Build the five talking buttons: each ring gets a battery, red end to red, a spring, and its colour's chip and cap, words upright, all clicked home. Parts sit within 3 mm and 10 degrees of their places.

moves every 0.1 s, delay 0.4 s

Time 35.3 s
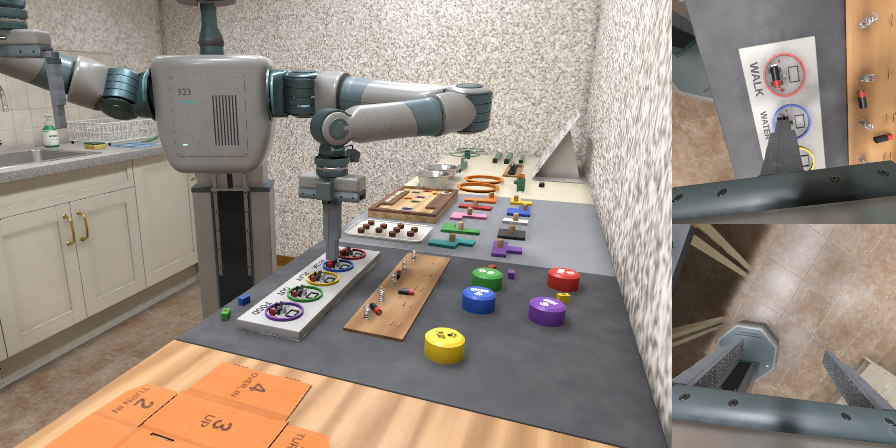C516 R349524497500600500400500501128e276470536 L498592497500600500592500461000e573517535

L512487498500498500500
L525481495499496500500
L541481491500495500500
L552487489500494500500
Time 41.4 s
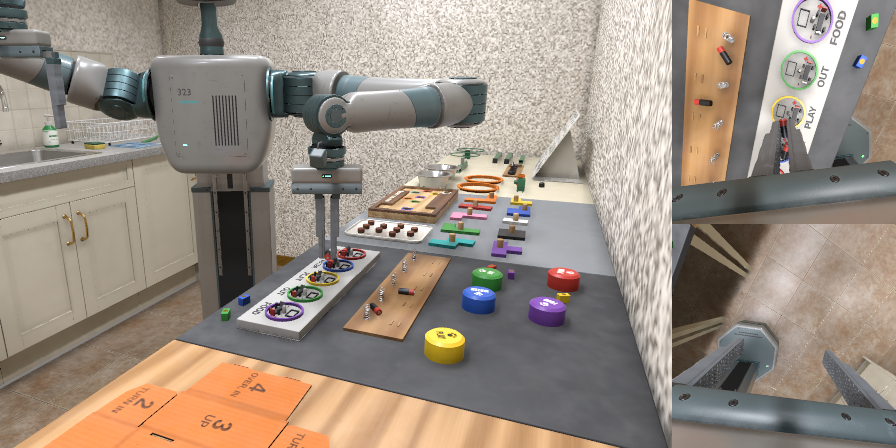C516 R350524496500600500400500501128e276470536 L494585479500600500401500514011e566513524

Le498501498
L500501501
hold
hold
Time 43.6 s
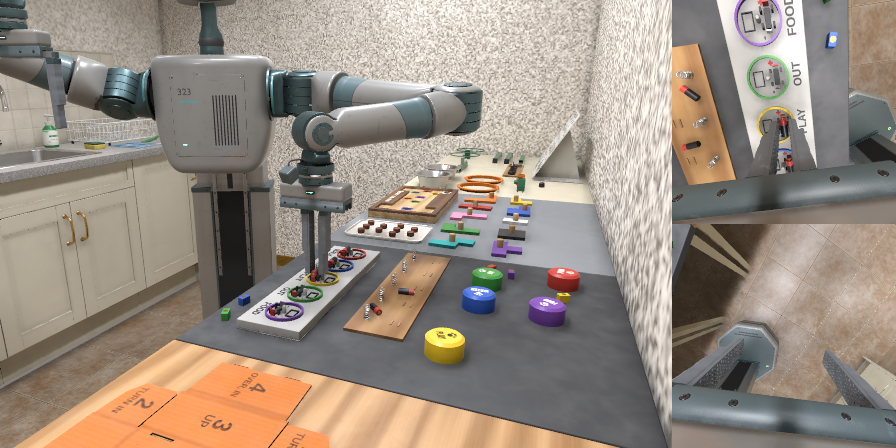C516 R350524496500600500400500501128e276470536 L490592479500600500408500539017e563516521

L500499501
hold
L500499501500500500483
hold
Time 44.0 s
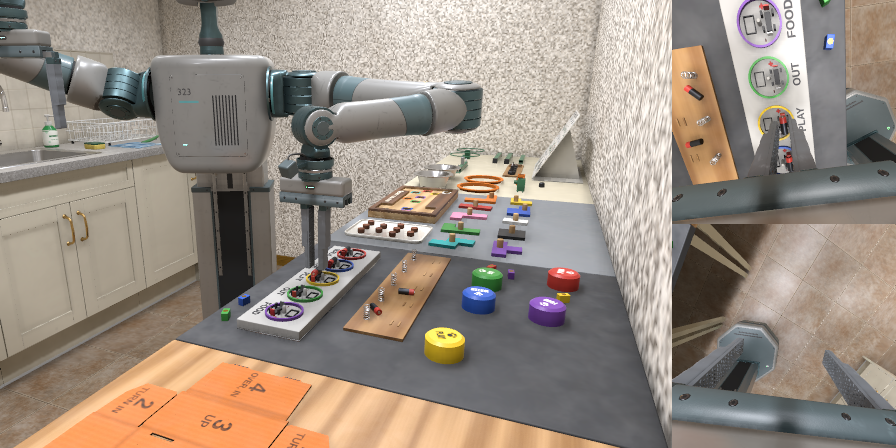C516 R350524496500600500400500501128e276470536 L490589479500600500408500539017e563515521

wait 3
L499501501
L499504501
L499507501
L500509501
L500510501
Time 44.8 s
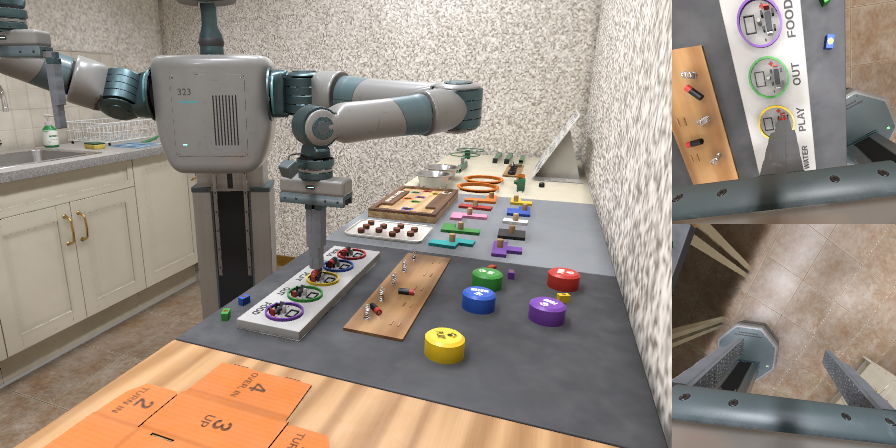C516 R350524496500600500400500501128e276470536 L490589479500600500408500539000e563515521

L501511501
L501510501
hold
hold
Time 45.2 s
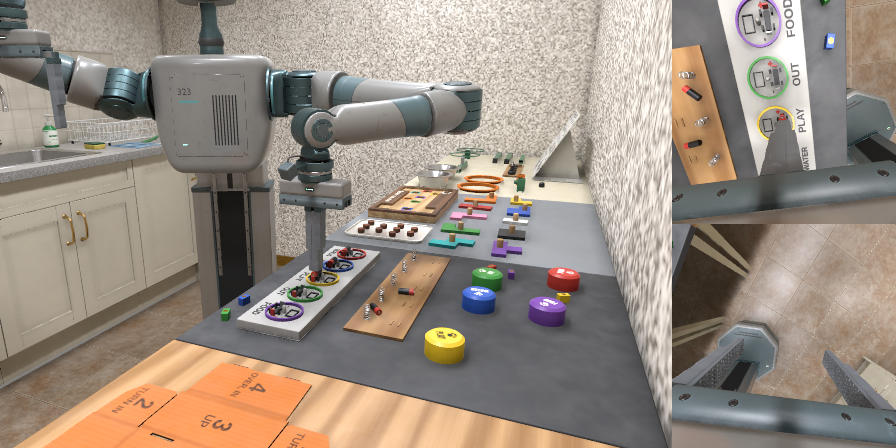C516 R349524497500600500400500501128e276470536 L490591479500600500408500539000e563516521

L501502501500500499500
L502495501500498499524
L508488499500489499500
L515482497500478500500
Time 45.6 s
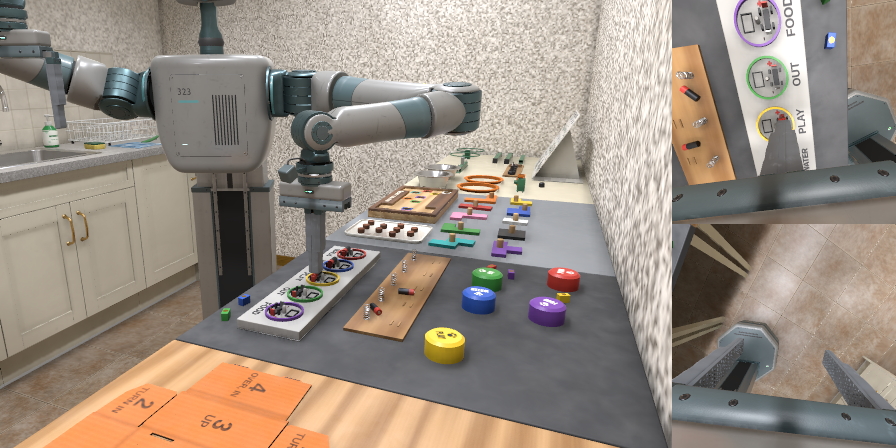C516 R349524497500600500400500501128e276470536 L490591479500600500408500539000e563516521

L525482494500467500500
L533485492500460500500e513492517
L539489489499455500500e514491519
L541492488500454500500
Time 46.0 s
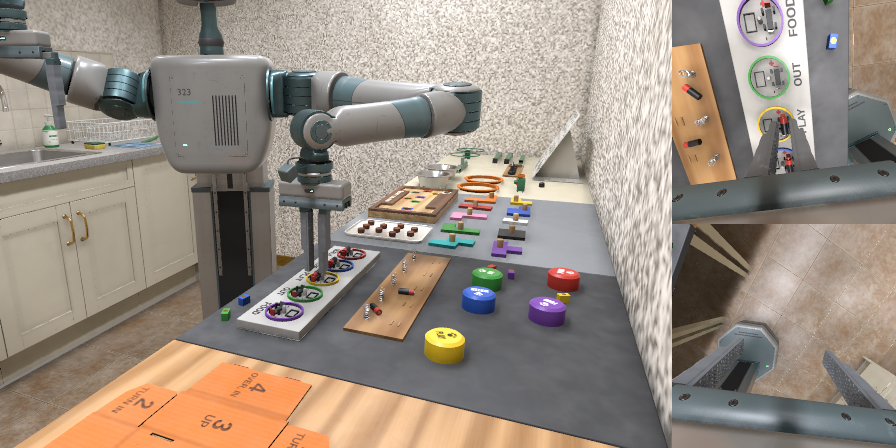C516 R349524496500600500400500501128e276470536 L490590478501600500406501535024e563516521

L541496488500454500500
L541496488500454500500
L541499489500454499500
L541500490500455499500
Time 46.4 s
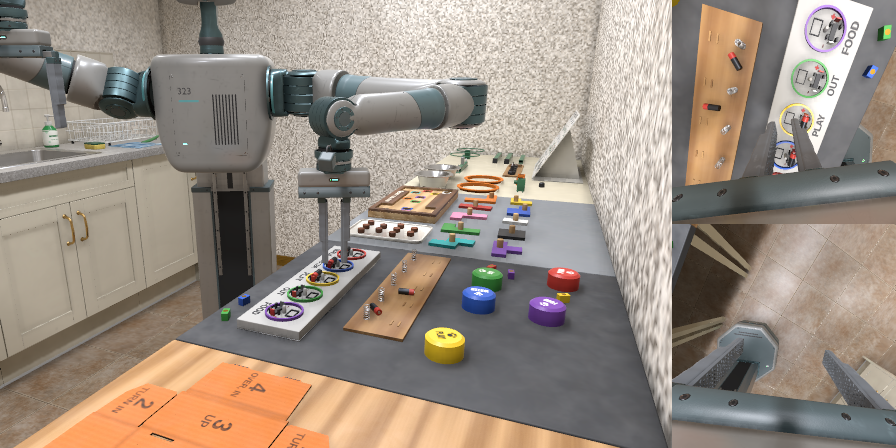C516 R350524497500600500400500501128e276470536 L503585475500600500401500484024e569512529

L539503490500457499500
L535505490499460500500
L529507492499466500500
L524508494499473499500
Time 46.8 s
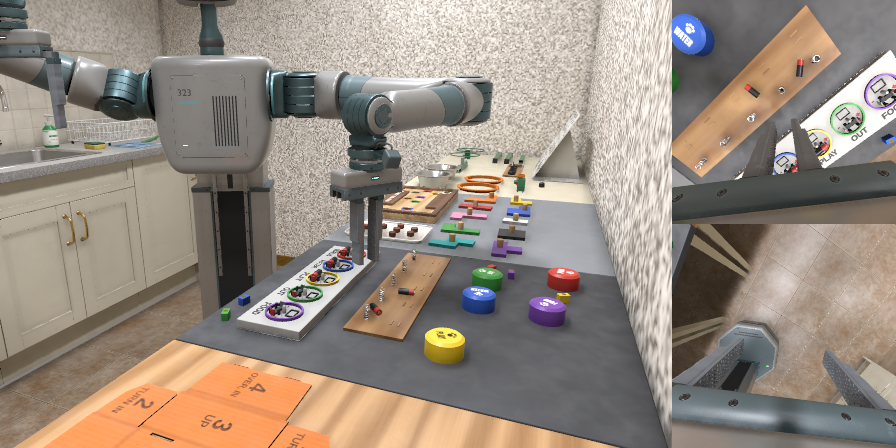C516 R350524496500600500400500501128e276470536 L517584471500600501425501434024e573513535

L515508496500483499500
L508508498
L503505499
hold
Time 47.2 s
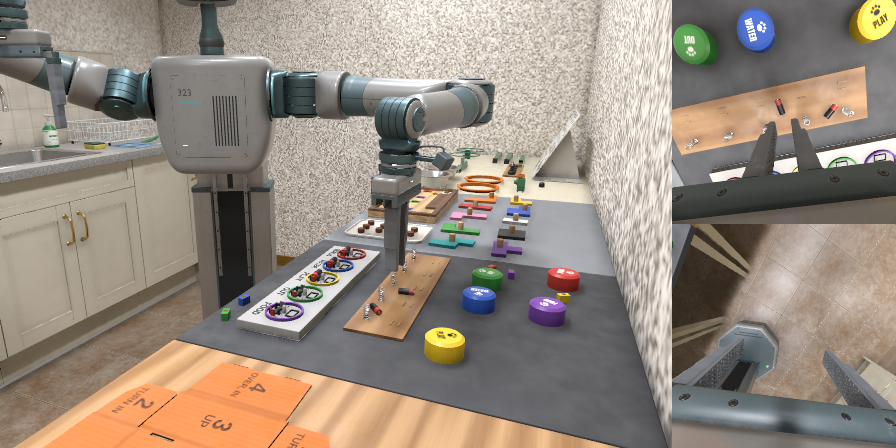C516 R350524496500600500400500501128e276470536 L529586467500600501462501407024e575514539

hold
hold
L500506502e499499498
L500513502
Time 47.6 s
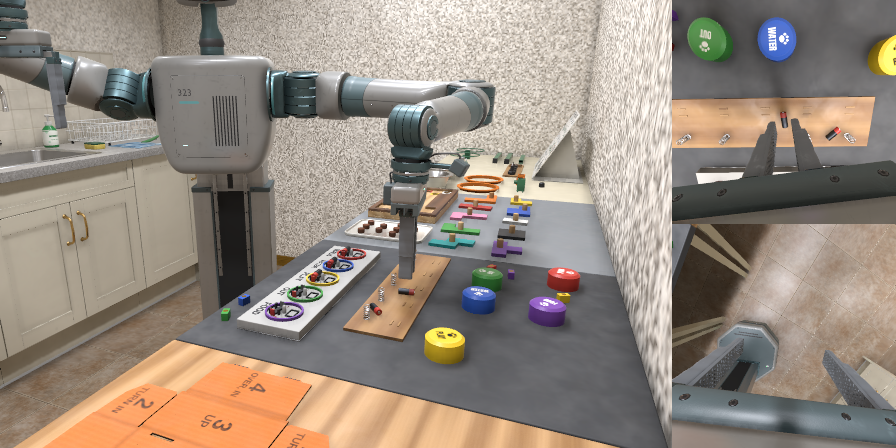C516 R350524496500600500400500501128e276470536 L532589466500600501473501404024e575515539

L500518502
L500519501
L500515501
L500511501
hold
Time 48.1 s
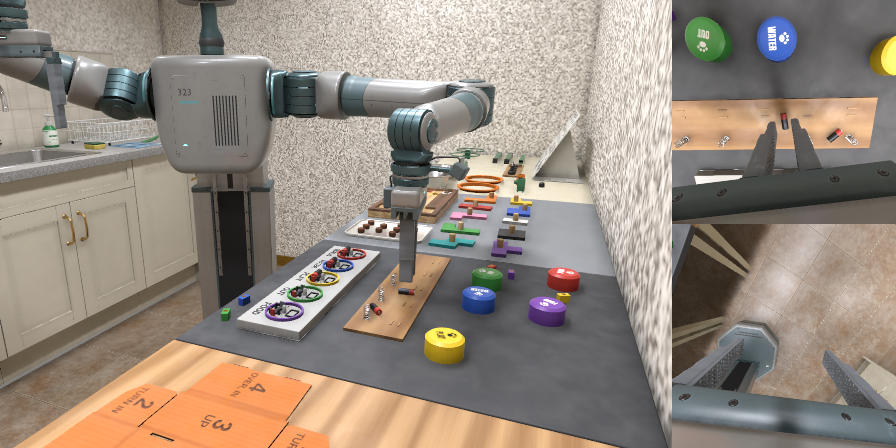C516 R350524496500600500400500501128e276470536 L532592466500600501472501404024e575515539

L500502501
L499500500
L499500500499500500476
hold
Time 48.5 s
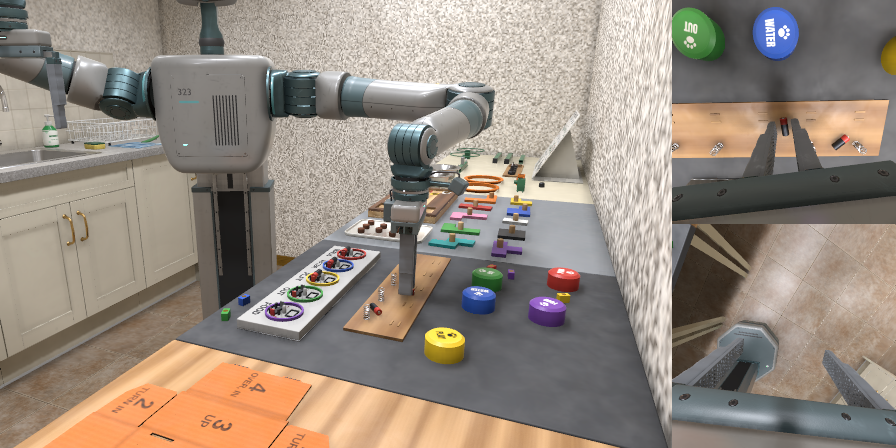C516 R350524496500600500400500501128e276470536 L532597466500600501472501404024e575516539

hold
hold
hold
hold
